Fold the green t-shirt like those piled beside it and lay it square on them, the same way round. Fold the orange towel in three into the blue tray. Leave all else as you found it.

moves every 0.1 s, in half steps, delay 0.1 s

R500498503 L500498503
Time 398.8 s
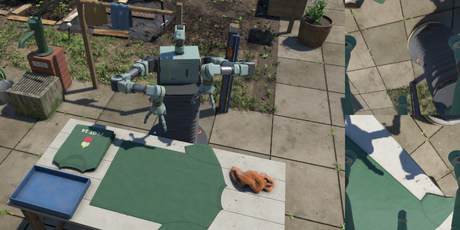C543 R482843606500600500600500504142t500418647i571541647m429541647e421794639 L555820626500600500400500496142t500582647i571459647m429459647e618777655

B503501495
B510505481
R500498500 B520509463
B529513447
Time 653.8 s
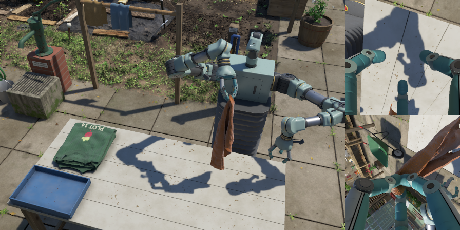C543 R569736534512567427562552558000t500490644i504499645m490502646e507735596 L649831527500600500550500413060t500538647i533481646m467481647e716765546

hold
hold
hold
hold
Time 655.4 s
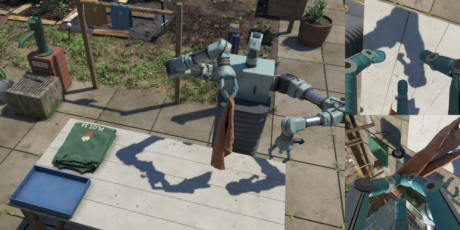C543 R569736534512567427562552558000t500490644i504499645m490502646e507735596 L649831527500600500550500413060t500538647i533481646m467481647e716765546

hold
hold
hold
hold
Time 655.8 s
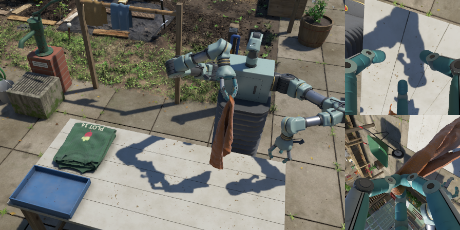C543 R569736534512567427562552558000t500490644i504499645m490502646e507735596 L649831527500600500550500413060t500538647i533481646m467481647e716765546

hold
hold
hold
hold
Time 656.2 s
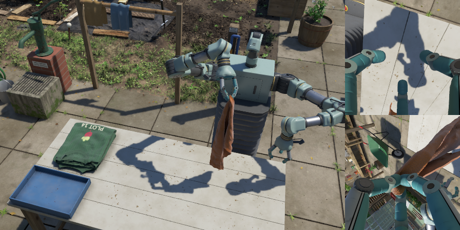C543 R569736534512567427562552558000t500490644i504499645m490502646e507735596 L649831527500600500550500413060t500538647i533481646m467481647e716765546

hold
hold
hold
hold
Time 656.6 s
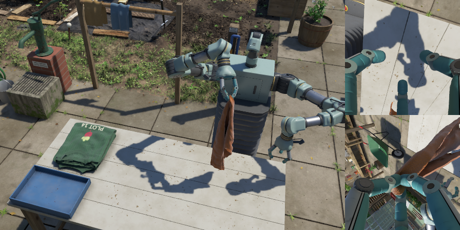C543 R569736534512567427562552558000t500490644i504499645m490502646e507735596 L649831527500600500550500413060t500538647i533481646m467481647e716765546

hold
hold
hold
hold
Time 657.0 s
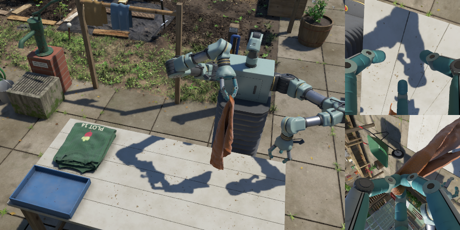C543 R569736534512567427562552558000t500490644i504499645m490502646e507735596 L649831527500600500550500413060t500538647i533481646m467481647e716765546

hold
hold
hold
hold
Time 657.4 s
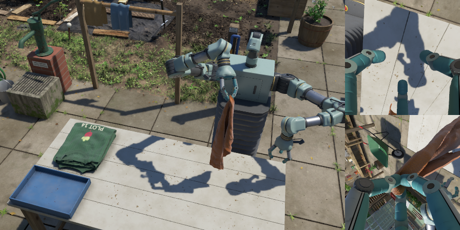C543 R569736534512567427562552558000t500490644i504499645m490502646e507735596 L649831527500600500550500413060t500538647i533481646m467481647e716765546

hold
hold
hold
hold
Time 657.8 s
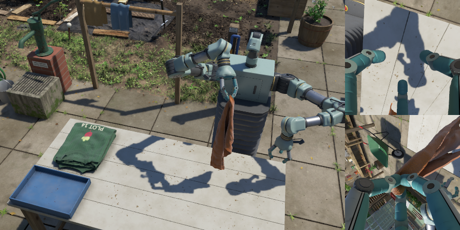C543 R569736534512567427562552558000t500490644i504499645m490502646e507735596 L649831527500600500550500413060t500538647i533481646m467481647e716765546

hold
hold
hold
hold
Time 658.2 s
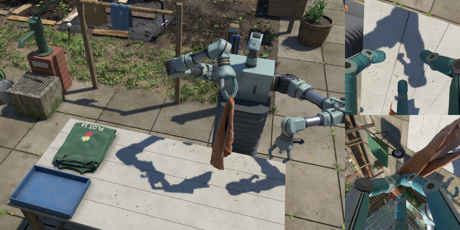C543 R569736534512567427562552558000t500490644i504499645m490502646e507735596 L649831527500600500550500413060t500538647i533481646m467481647e716765546

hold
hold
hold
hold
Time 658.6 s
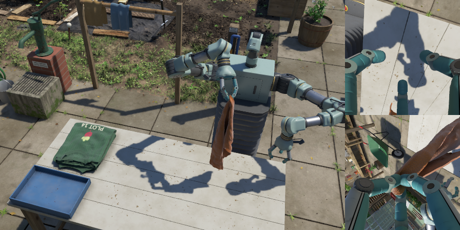C543 R569736534512567427562552558000t500490644i504499645m490502646e507735596 L649831527500600500550500413060t500538647i533481646m467481647e716765546

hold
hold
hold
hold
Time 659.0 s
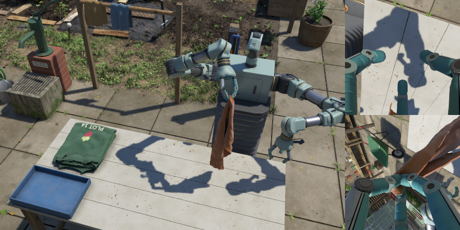C543 R569736534512567427562552558000t500490644i504499645m490502646e507735596 L649831527500600500550500413060t500538647i533481646m467481647e716765546

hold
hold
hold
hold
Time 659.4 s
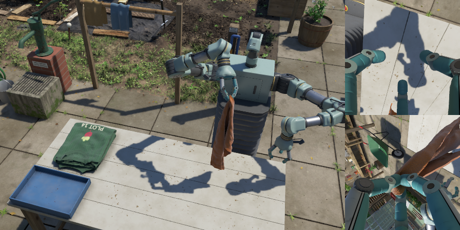C543 R569736534512567427562552558000t500490644i504499645m490502646e507735596 L649831527500600500550500413060t500538647i533481646m467481647e716765546

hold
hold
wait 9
R501496502
R502496499 B499499500
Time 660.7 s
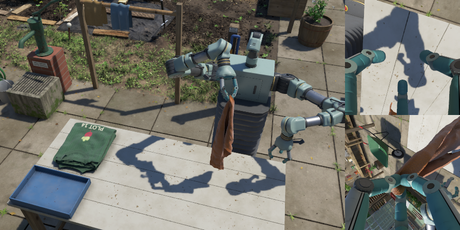C543 R569736534512567427562552558000t500490644i504499645m490502646e507735596 L649831527500600500550500413060t500538647i533481646m467481647e716765546

R505496497 B497498500
R505498494 B496496500
R507498493 B495495500
R509498489 B495493500
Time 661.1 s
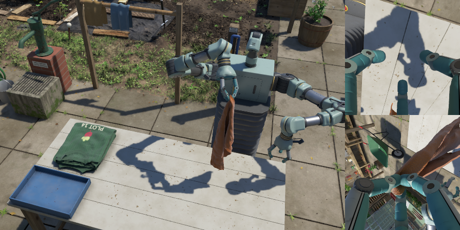C543 R569736535512567427562552558000t500490644i504499645m490502646e507735597 L648831529499600500550500413060t500538647i533481646m467481647e716765547

R510498483 B494493500
R513496481 B493492500
R514498478 B491491500
R519496479 B491490500
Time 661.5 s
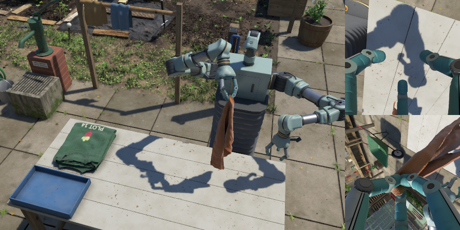C543 R569736534512567427562552559000t500490644i504499645m490502646e507735598 L645831532500600500550500413060t500538647i533481646m467481647e713765551

R518496477 B490489500
R519496475 B490489499
R520498469 B489488499
R522498469 B489488500
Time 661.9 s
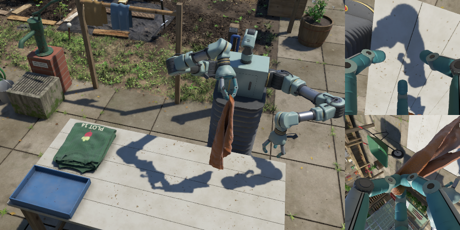C543 R569736535512567427562552558000t500490644i504499645m490502646e508735600 L642831537500600500550500413060t500538647i533481646m467481647e711765555

R524498468 B488487500
R524496468 B488487500
R524496468 B488487500
R521496468 B489487500
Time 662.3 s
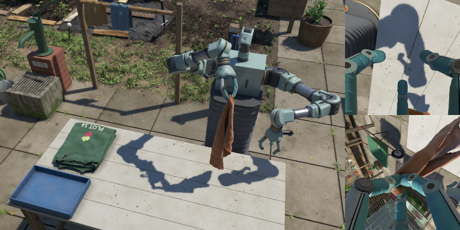C543 R569736535512567427562552558000t500490644i504499645m490502646e508734603 L638831543500600500550500413060t500538647i533481646m467481647e707765561

R523498467 B489487500
R521498468 B489487500
R522498469 B489488500
R522496472 B489488499
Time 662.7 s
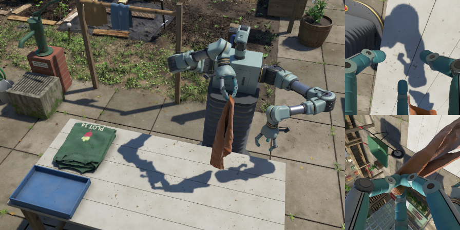C543 R569736535512567427562552558000t500490644i504499645m490502646e510734605 L634831549500600500550500413060t500538647i533481646m467481647e703765567

R522498472 B489489499
R520498473 B490489500
R517498476 B491490500
R515496477 B492491500
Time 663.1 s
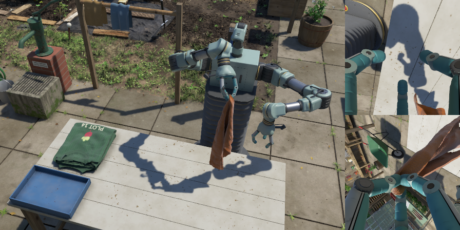C543 R569736535512567427562552558000t500490644i504499645m490502646e511734609 L631831555500600500550500413060t500538647i533481646m467481647e699765573

R514498478 B493492500
R513496481 B494493500
R511498485 B494494500
R509496489 B495495500
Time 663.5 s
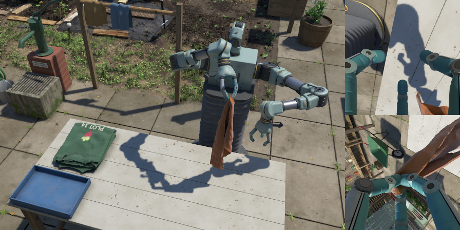C543 R569736534512567427562552558000t500490644i504499645m490502646e512734610 L629831558500600500550500413060t500538647i533481646m467481647e697765576

R507496495 B496496500
R505496497 B498497500
hold
hold
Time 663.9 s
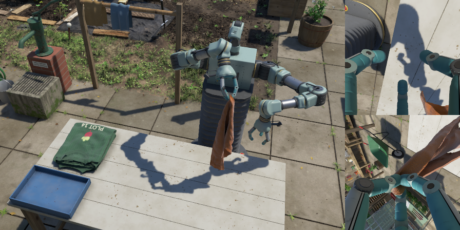C543 R569735535512567427562552558000t500490644i504499645m490502646e514734611 L628831560500600500550500413060t500538647i533481646m467481647e695765578

hold
R500498503500498500500
R499496506
hold
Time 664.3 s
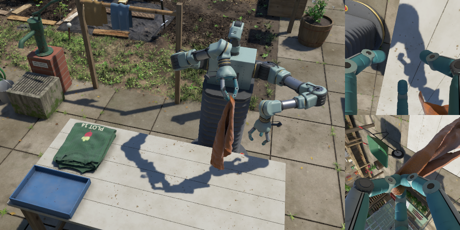C543 R570736534512567427562552559000t500490644i504499645m490502646e514734611 L628832559500600500550500413060t500538647i533481646m467481647e695765578

hold
hold
hold
hold
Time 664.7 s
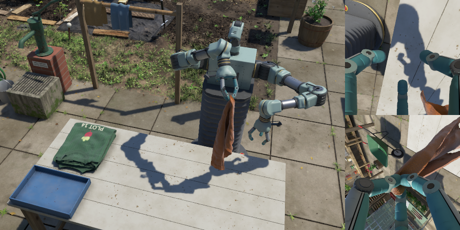C543 R569736534513567427562552559000t500490644i504499645m490502646e513734611 L628831559500600500550500413060t500538647i533481646m467481647e695765578

hold
hold
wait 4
L497492502497500500500t500495500i496502500m504502500
L491486501494498502500
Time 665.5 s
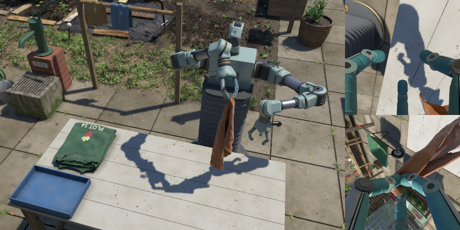C543 R569736534513567427562552559000t500490644i504499645m490502646e513734611 L628831559500600500550500413060t500538647i533481646m467481647e695765578

L484476502487498502500t500495500i496502500m504502500
L477468499481496504500t500496500i496502500m504502500
L472458498475496506500t500492498i491506497m510506497
L465450495469496508500t500498500i498501500m502501500
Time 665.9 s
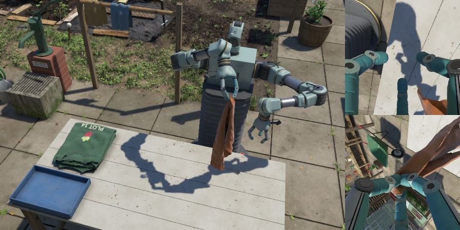C543 R569736534513567427562552559000t500490644i504499645m490502646e513734611 L625828559498600493551495414047t500531647i527484646m472484646e695763578

L460442496464494508500t500492498i491506497m510506497
L456440497461494508500t500502501i503499502m497498502
L453436496459494507500t500503501
L450436496459494507500i505497502m495497502
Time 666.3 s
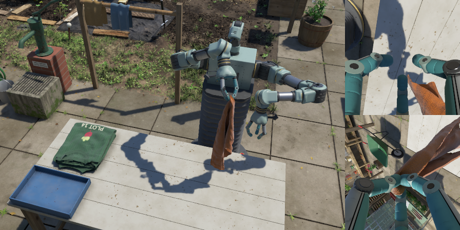C543 R569736534513567427562552559000t500490644i504499645m490502646e513734611 L620820557494597475554482418034t500526645i521488645m479488645e693760578

L449436494459494507500
L449440494460496509500
L452444495461498508500
L455448495465498505500
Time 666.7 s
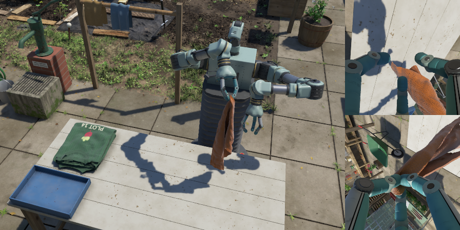C543 R569736534513567427562552559000t500490644i504499645m490502646e514734611 L612810556491588453558466425044t500530647i526485647m474485647e686753576

L456454497468498503500
L456458497470498502500
L452460497470498499500
L452460497468496496500
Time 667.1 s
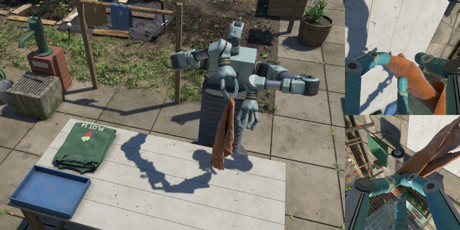C543 R569736534513567427562552559000t500490644i504499645m490502646e514734611 L603801554489576435560453435044t500530647i526485647m474485647e675745575

L447458498468496493500e408444501
L446458497467494491500e400440507
L444458498467494491500e394434516
L444460498466494490500e389430527
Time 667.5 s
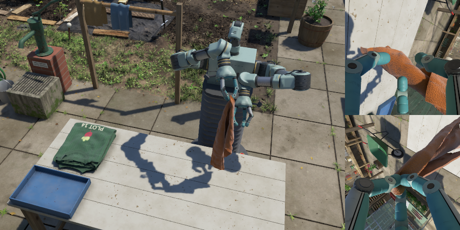C543 R569736534513567427562552559000t500490644i504499645m490502646e514734611 L596795553492565424560442445044t500530647i526485647m474485647e664738575

L444462498467494489500e386430536
L447464498467494489500e386434546
L450466499469494488500e389442551
L453468499472494488500e395452552
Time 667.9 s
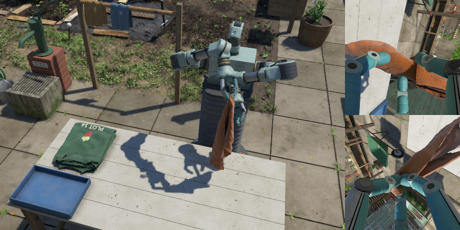C543 R569736534513567427562552559000t500490644i504499645m490502646e514734611 L587789552499549413558429459044t500530647i526485647m474485647e645726582

L457470498475494489500e406466547
L462472498476494490500
L467476499480494492500
L473480500483496493500
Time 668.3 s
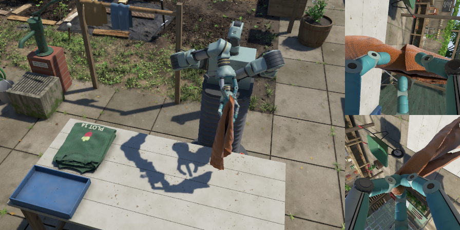C543 R569736534513567427562552559000t500490644i504499645m490502646e514734611 L579783551505533406554420474044t500530647i526485647m474485647e626718592

L480486499487498495500
L487490499e470496516
L494494502496498498500e483498510
hold
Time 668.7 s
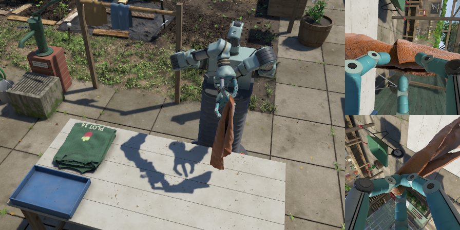C543 R569736534513567427562552559000t500490644i504499645m490502646e514734611 L575781551507527404552417481044t500530647i526485647m474485647e621717595

hold
hold
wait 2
L500498500
L499498498
